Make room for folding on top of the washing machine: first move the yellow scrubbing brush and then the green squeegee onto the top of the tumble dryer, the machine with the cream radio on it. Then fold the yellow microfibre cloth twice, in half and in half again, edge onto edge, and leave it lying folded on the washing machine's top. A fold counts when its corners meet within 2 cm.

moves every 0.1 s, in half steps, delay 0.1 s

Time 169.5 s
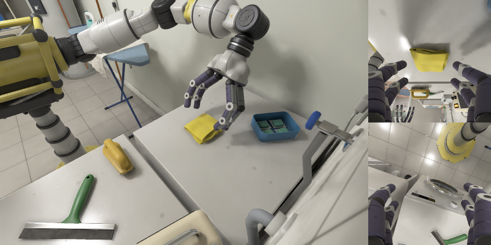C544 R322607320500600500548500588202t530383735i529616735m471616735r471384735e214554286 L520617386457584467561500421140t529582735i529418735m471417735r471583735e479554503

L500526497e497494500
L498524499e499496502
L500524500
L502518501
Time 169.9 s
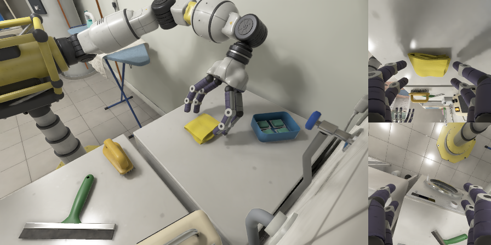C544 R322607320500600500548500588202t530383735i529616735m471616735r471384735e214554286 L520623386457584467561500421140t529582735i529418735m471417735r471583735e479554504

L500514500
L500510500
L500508500
hold
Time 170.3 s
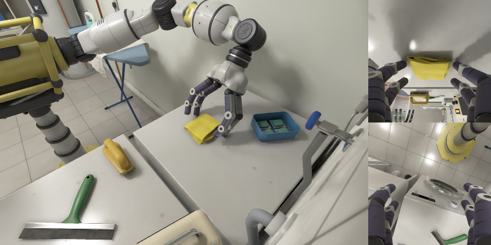C544 R322607320500600500548500588202t530383735i529616735m471616735r471384735e214554286 L520625386457584466561500421140t529582735i529418735m471417735r471583735e479555504

L500504500
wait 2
L500500500i500499500
L500498500
hold
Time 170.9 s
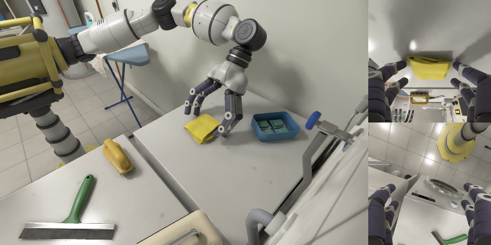C544 R322607320500600500548500588202t530383735i529616735m471616735r471384735e213554286 L520625386457584467561500421140t529582735i529417735m471417735r471583735e479555503

hold
hold
Lt500485500i500514501
hold
Li500513501
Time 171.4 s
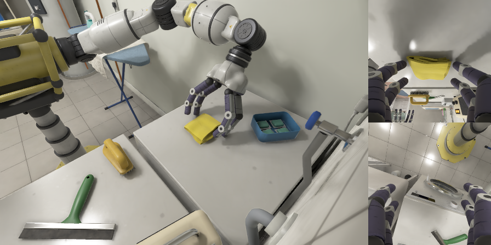C544 R322607320500600500548500588202t530383735i529616735m471616735r471384735e214554286 L520625386457584466561500421136t529580735i529419735m471417735r471583735e479555504

Li500513500
Li500512500
Li500510499
Li500504499
